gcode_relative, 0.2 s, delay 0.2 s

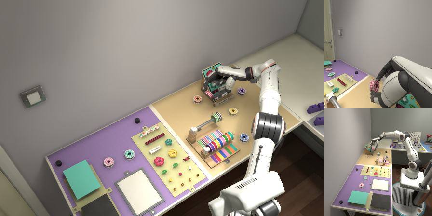R 660 -211 986, 3 60 -80, 87 38 31, 25, tips 21 35 176, 22 97 178, 9 64 89, -15 61 80, -31 59 72. Base. Camera -205 461 2147, 58 -27 -77, -43 -90 0

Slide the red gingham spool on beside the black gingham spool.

G91 G1 X-27.5 Y-18.0 Z-26.3 A6.5 B3.7 C-2.2 S9.3
